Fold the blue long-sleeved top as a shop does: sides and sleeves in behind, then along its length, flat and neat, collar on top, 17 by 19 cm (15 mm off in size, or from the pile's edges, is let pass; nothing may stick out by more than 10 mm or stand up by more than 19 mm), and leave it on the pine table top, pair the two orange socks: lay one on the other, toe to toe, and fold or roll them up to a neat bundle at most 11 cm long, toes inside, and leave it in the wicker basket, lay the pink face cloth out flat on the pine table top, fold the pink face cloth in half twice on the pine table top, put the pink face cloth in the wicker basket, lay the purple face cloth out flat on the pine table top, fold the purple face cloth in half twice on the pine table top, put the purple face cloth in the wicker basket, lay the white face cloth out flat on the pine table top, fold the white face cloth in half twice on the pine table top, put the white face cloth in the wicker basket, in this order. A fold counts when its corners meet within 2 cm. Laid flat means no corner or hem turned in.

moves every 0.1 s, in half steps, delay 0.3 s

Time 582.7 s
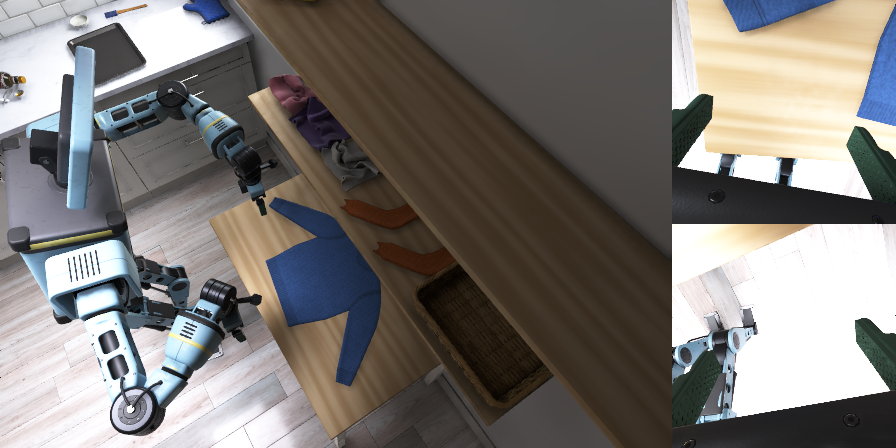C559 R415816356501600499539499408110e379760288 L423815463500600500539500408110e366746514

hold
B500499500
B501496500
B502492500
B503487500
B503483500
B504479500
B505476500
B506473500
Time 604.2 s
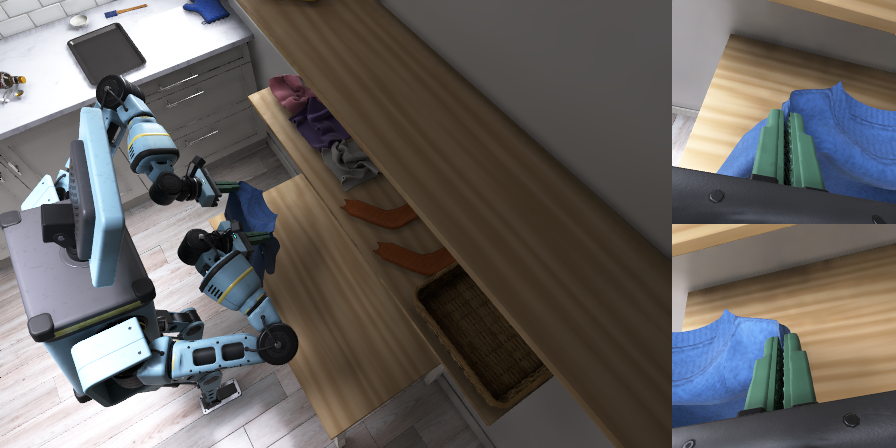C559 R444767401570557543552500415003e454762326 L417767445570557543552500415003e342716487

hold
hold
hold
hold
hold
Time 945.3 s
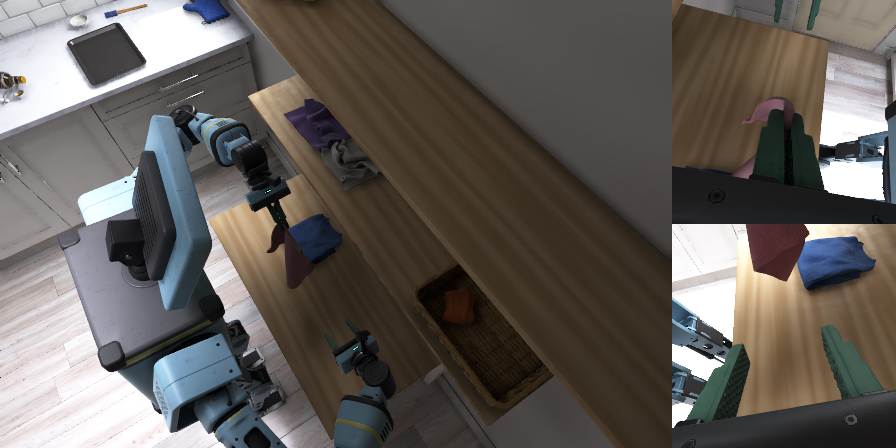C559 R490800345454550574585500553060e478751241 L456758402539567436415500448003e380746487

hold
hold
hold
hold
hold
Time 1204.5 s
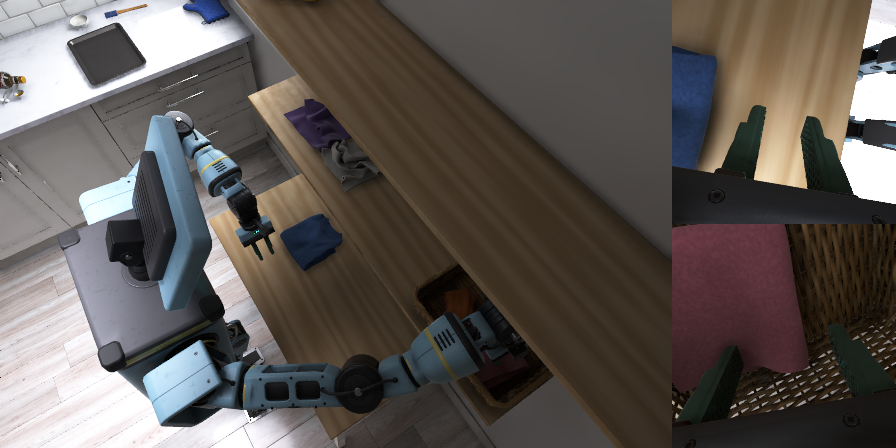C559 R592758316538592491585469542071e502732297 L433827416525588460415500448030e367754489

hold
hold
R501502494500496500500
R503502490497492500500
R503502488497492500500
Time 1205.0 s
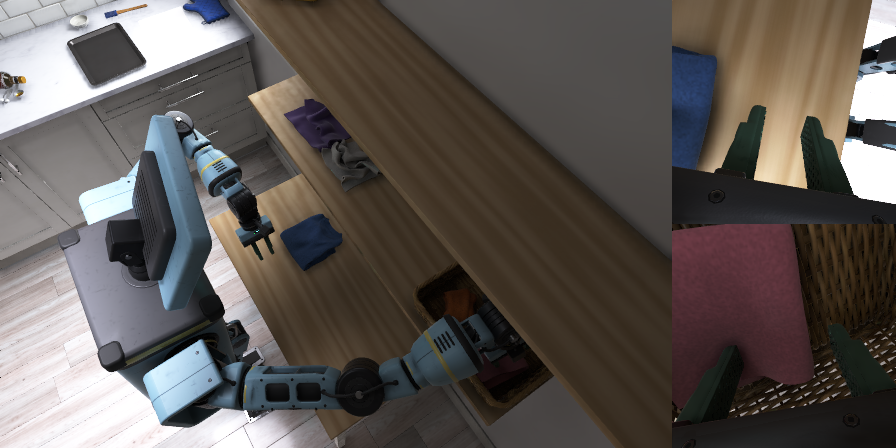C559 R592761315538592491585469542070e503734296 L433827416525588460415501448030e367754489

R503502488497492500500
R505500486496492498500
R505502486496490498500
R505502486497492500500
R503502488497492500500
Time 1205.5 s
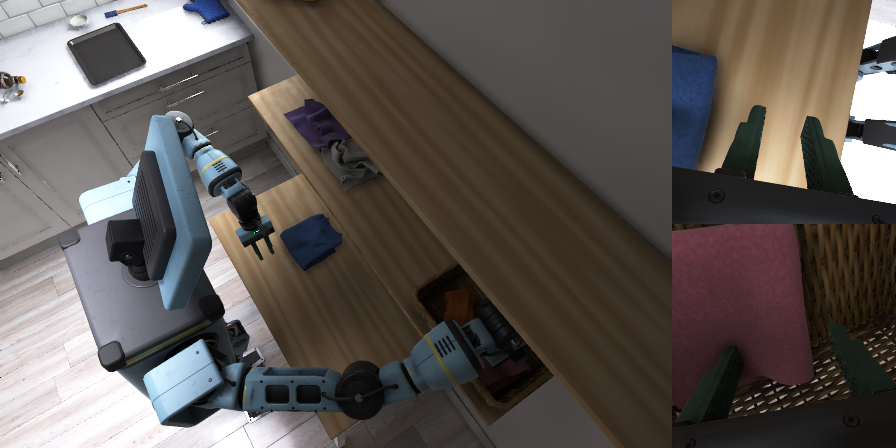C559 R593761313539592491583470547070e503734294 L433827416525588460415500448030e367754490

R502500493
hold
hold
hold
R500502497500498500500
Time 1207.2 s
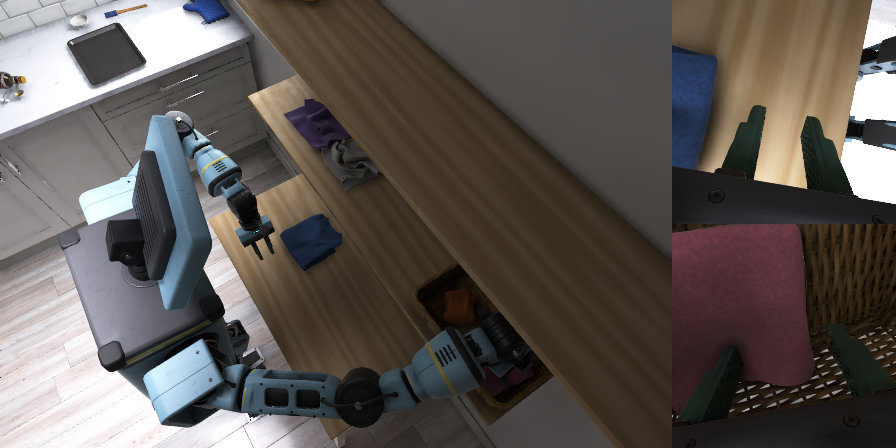C559 R594761309541591491576471558070e502735291 L433827416525588460415500448030e367754490

R497474500498500501496
R490474500497502502500
R480476500494506505491
R466476498492508506500
R460476499492508506500
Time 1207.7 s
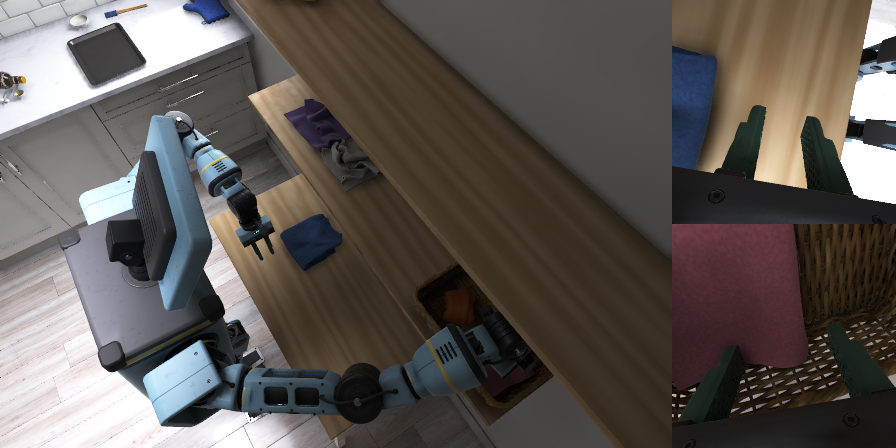C559 R594756308540591491577472558068e502732292 L433827416525588460415501448030e367754489

R473486497494506505500
hold
R498502501
hold
hold
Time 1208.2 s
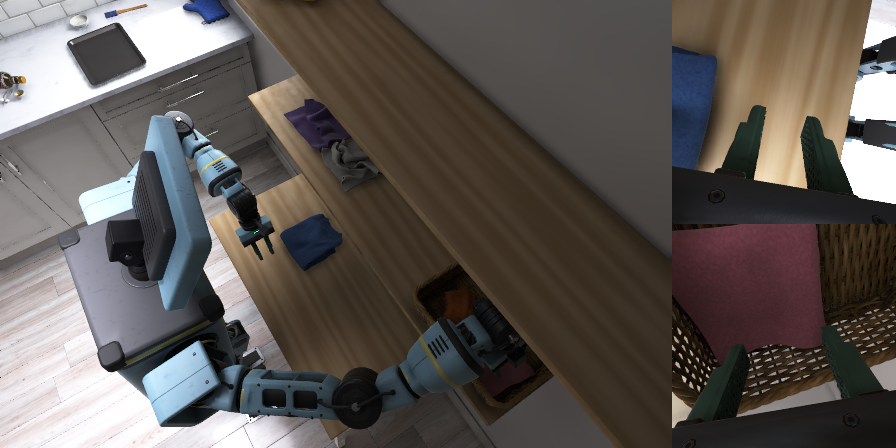C559 R586750308535592483581479555059e502730290 L433827416525588460415501448030e367754489

R496486501506498495497 L497476520504498499500
R494472502513496491496 L495450538509498499500
R488466501515496489500 L494440546510498497500
R485470503513498488500 L494442546510498497500
R484474505513498488500 L495442548510498497500
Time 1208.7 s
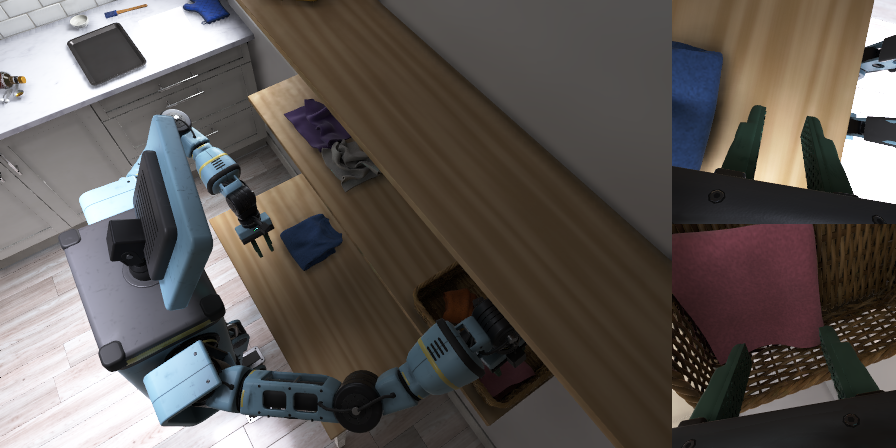C559 R586748308538592486580476555055e501731288 L432823419526589462415502447030e365753490

R482478506515496489495e489506454 L495442548509498499500
R479478505516496488500 L495440551510498497500
R476480505515496489500 L496438552510498497500
R472486506512496493500 L494436554510498500500
R469492508512496499496 L494434556510498500500
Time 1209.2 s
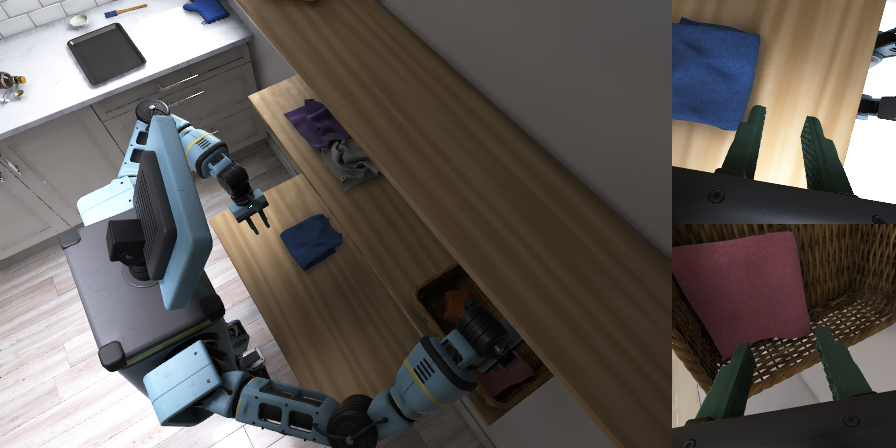C559 R581741309548588499575459553050e499732276 L431807432528592472416509446030e353744491

R464494509510496503500 L494432556509500499500
R457494509509494506500 L492430558510500500500e466476495
R451494511509494506500 L492424560510498500500
R447496512509496506497 L492424560510498500500
R443498517509496506500 L490428561508498501500
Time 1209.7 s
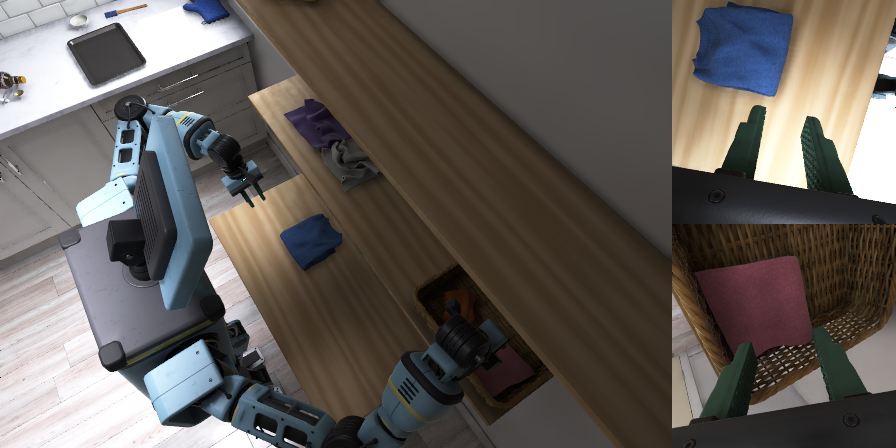C559 R572738311551586511571451550046e496735267 L429788447530593481417516446030e342739490

R441496521509496506500 L494428564508498501500
R440496524509494506500 L497434564510498500500
R442498522509494506496 L499442563510498500500
R442500525509496509500 L502450560507498500500
R444500528509496509500 L506460560507500500500
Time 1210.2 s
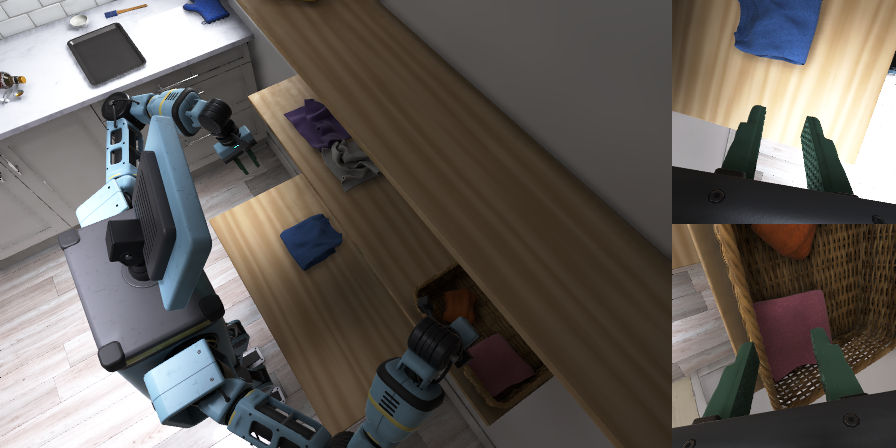C559 R557736316546586520571450549043e493737260 L426767464531595490418521446030e336734489

R446502534509494509500 L513466562e513484501
R444504538508494511500e499498498 L517468564e518482501
R442508542507494512500 L523470565e526484501
R439506545508494511497 L528470566
R439512549507494512500 L534476567
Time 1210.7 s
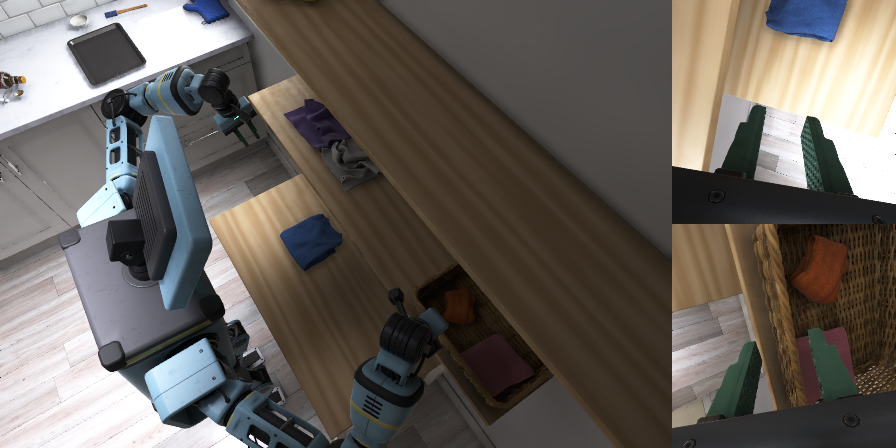C559 R541736324539587529572451549039e491738257 L428755482531595495418524447030e338730488

R439512552507492512496 L539480571
R438512558508492511500 L543482573
R436514559508494511500 L546484573
R434516563507494512500 L550488575
R440514561508494511500 L549492571e572480490
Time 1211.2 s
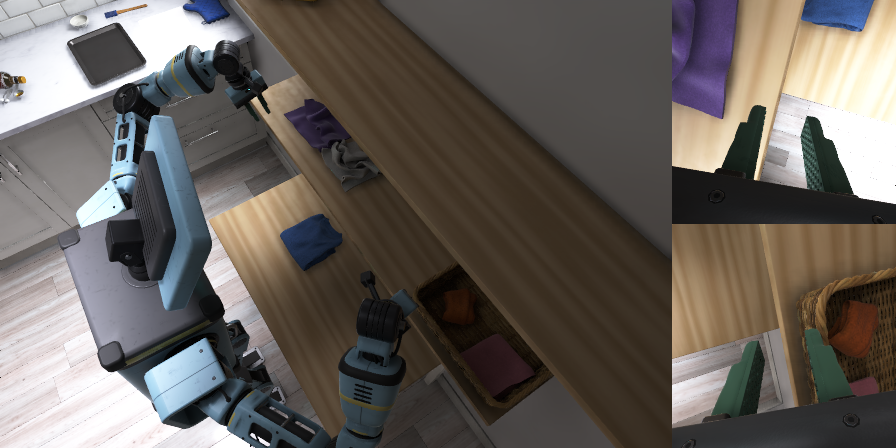C559 R524739337528589537575456550035e492739259 L437748500531595495418524447030e348726489

R464510539 L531498542
L511500512
L500498500
hold
L501506502501498502500
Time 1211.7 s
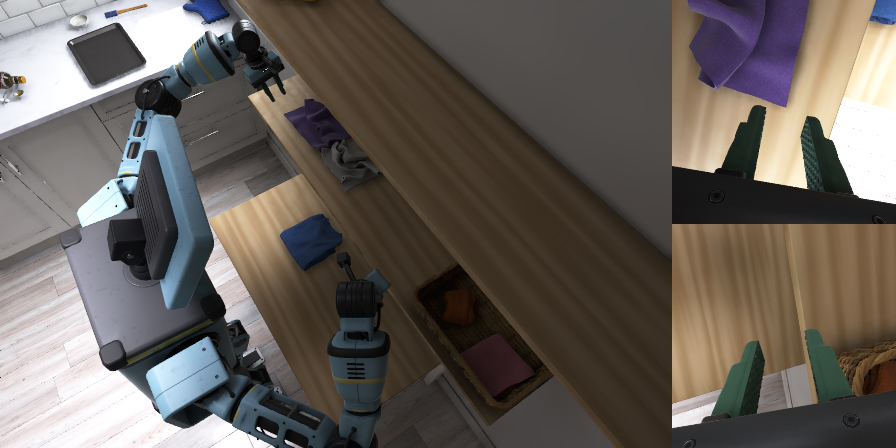C559 R511743351519588543576459550035e496740265 L447746516531595495418523447030e365722487

L511532505501498509500
R500500500 L520556507503500518500
L520562507504500519500
L516556505504500519500
L508548504503500515500
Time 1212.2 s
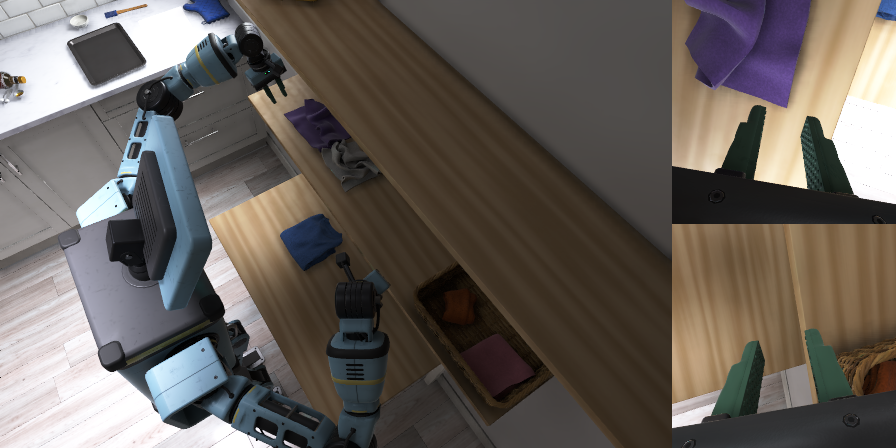C559 R510742351519588543576459550035e496740265 L449750517527596496418521447030e367722487

L504542502503500510500
L503536500
L503534498501500502500e498506501
L502528499
L502520499
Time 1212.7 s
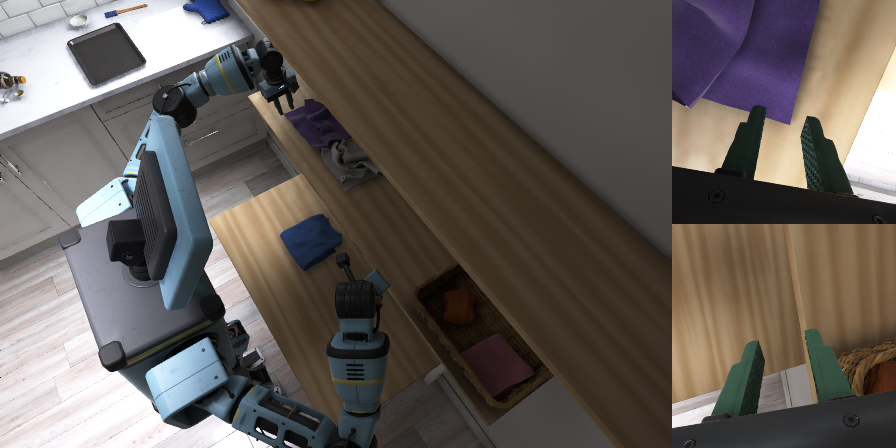C559 R510742350519588543576459550035e496740265 L452764518513599499416510447030e376726486

L500514500
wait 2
L501504502500500500497
L504504502500500500492
L505504504
L505504504500500500496
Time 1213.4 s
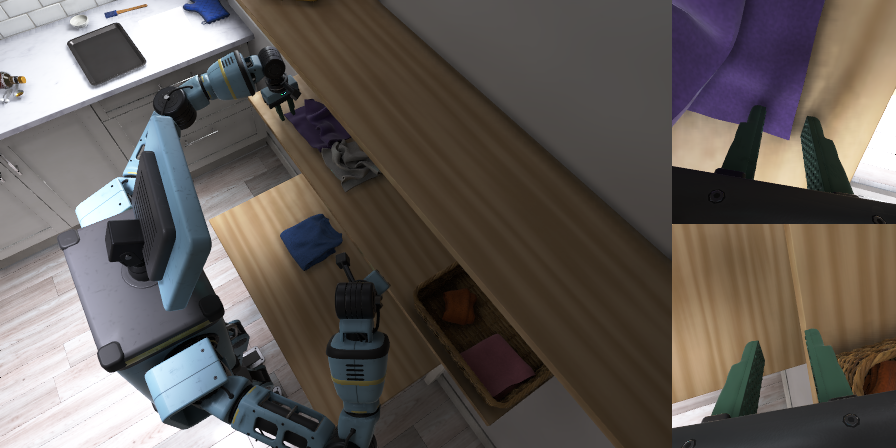C559 R510742350519588543576459550035e495740265 L452769518513599499416510447030e376728487

L505504504
L505504504500500500495
hold
L502504503500500500494
L505504504
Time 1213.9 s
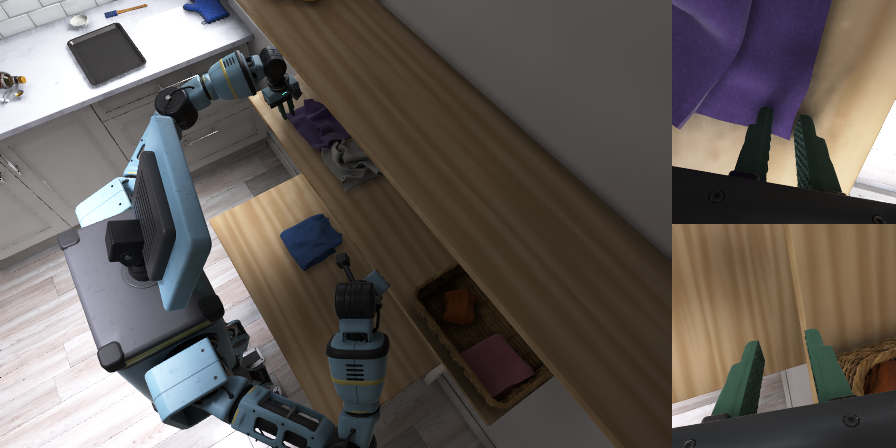C559 R510742350519588543576459550035e495740265 L453769518512599499416510447019e377728486

L505504504500500500496
L505504504
L505506504
L505506504
L505506504
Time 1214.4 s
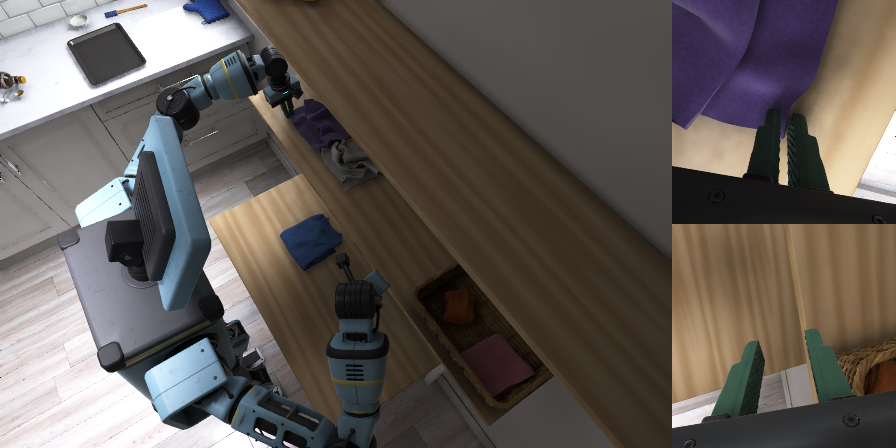C559 R510742350519588543576459550035e495740265 L454769519513599499416510447008e378728486

hold
hold
hold
L496492498499500498500
L491478494499500496500
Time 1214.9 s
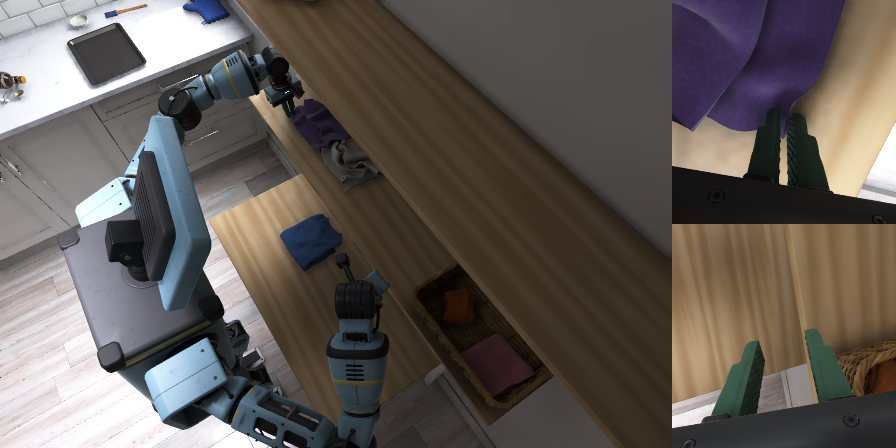C559 R510742350519588543576459550035e495740265 L455769519513599499416511447008e380728485

L489470491499500496500
L486466491499500496495
L486466491499500496500
L490470493499500496500
L494482495
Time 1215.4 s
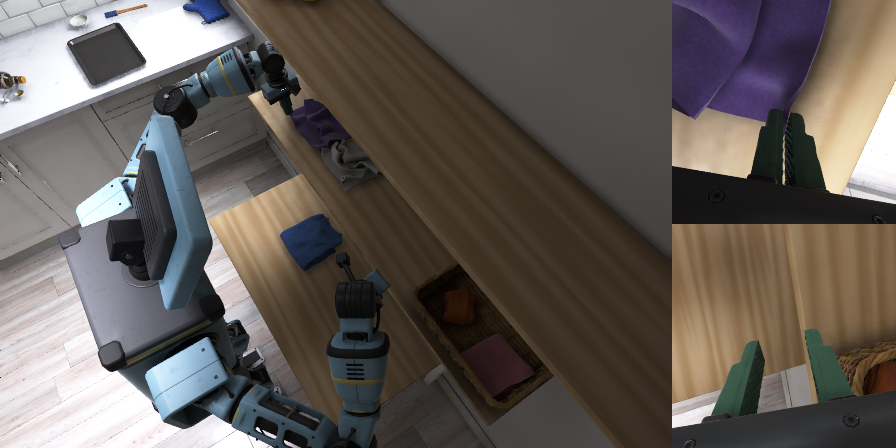C559 R510742351519588543576459550035e496740265 L453764518515599499416512447004e377727486

hold
hold
hold
hold
hold
R496516498503500508500 L485494489499500498500
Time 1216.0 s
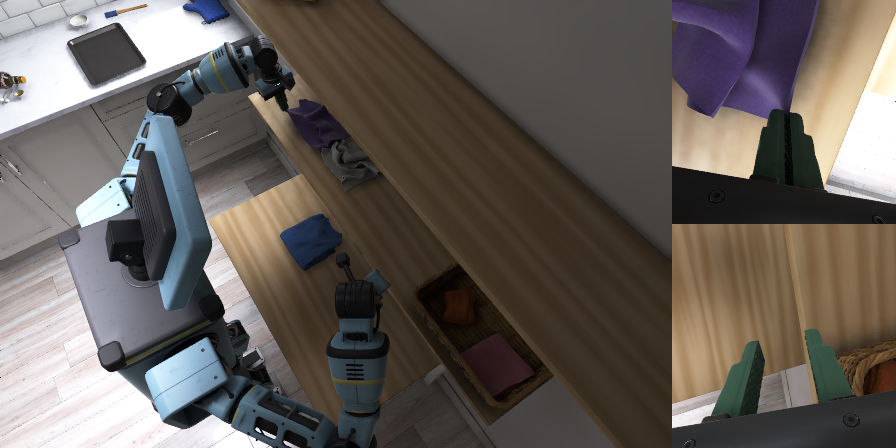C559 R510742350519588543576459550035e495740265 L451759516517598499416514447002e373725487

R491532494505498514503 L468486476
R489538491508498514500 L462480471498500497500e449494508
R487538489508498514503 L463480470
R487538492506498515500 L463482470496500498500
R488538494506498515500 L463486470
R488536494508498514500 L460486469496500498500
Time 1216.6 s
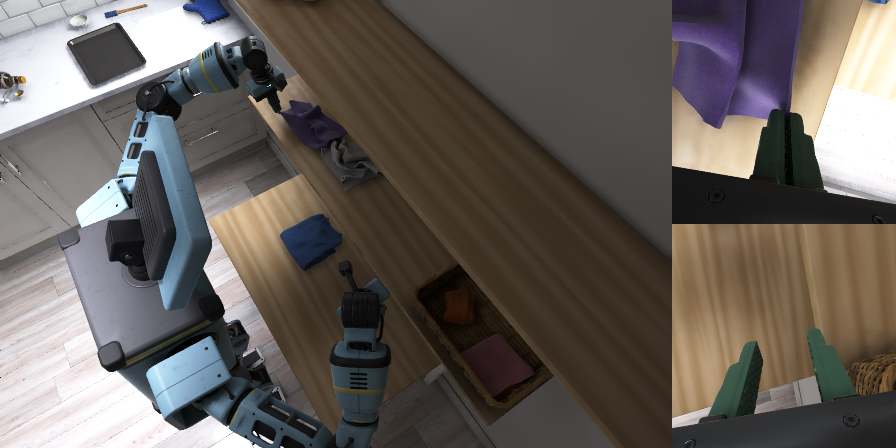C559 R508749349511587547579463549039e493743261 L444756511519598498417515447002e365724488

R487536492508498514503 L461484467496502498500
R484536492508498514500 L460484465496502498500
R484536492508498514500 L460486465496500501500
R484536492506498515500 L460486465496500501500
R484536495506496515500 L458488463494500499500
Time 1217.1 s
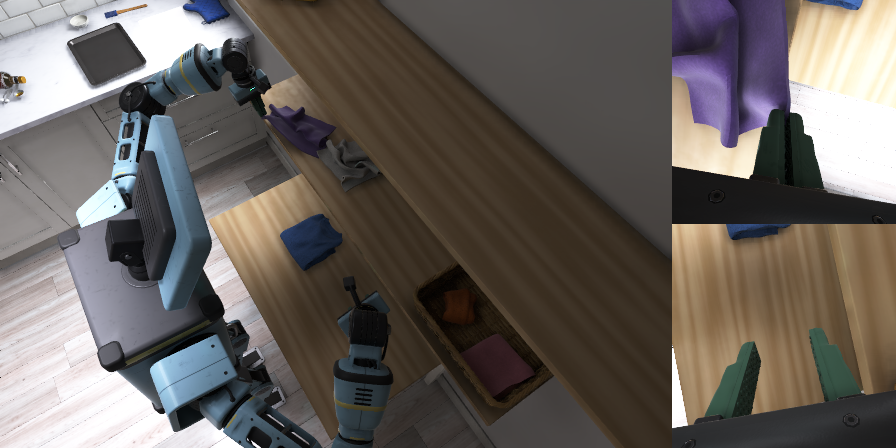C559 R505758348499585553582471549041e488748253 L435752503521598495417515447002e353725489

R482536493508496514500 L458488463494500499500e460504497
R484534492508496514503 L460488462e462502495
R484534492506496515500 L461488459496502501500e466502495
R484536492506498515500 L463490460494502499500
R482536493506498515500 L468490459494500499500
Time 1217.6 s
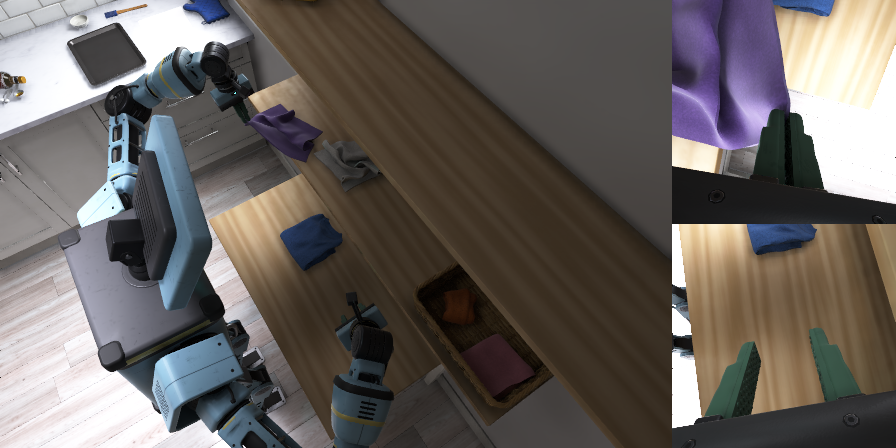C559 R500769345485579559584479550041e483750245 L422748492521597491417514447002e342727489

R482538493506498515503 L469492458494500502500
R484536492505498514500 L471492454494500502500
R484536492505498514500 L473492450494502502500
R482536493505498514500 L477494448492502503500
R482538493503498515500 L480494445491500501500
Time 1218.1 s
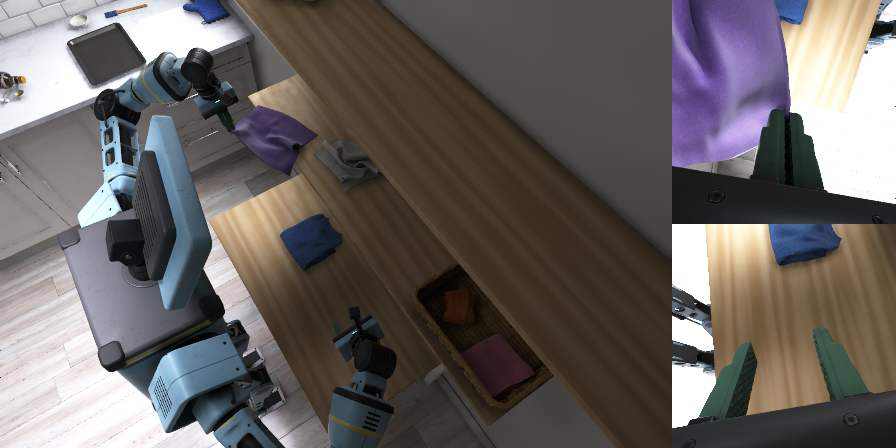C559 R496779343472573563585489551047e478750240 L413745481521597487416511447002e333729487

R482538493503498515500 L484494445491500501500
R484534495504498512503 L487494445494502502500
R489522495 L492496466
R498506497500500503500
R500500500
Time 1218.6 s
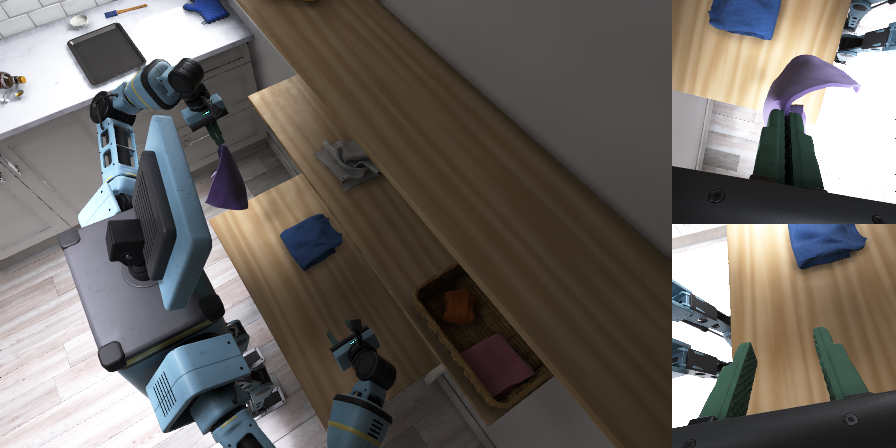C559 R491789341461566565585498552047e475751238 L407743466519596481416506446002e330730486

L501502502498500501500
hold
hold
hold
hold
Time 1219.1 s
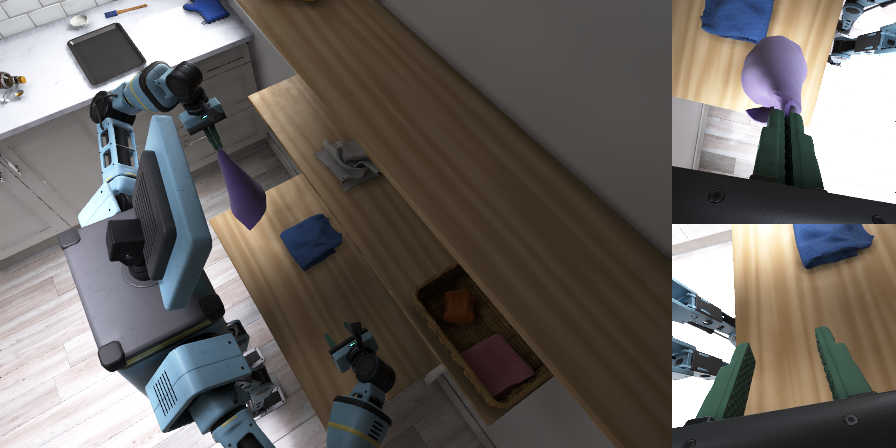C559 R490791341460565565585500552050e475751238 L406743463519596479415505447002e330729486

hold
hold
hold
hold
hold
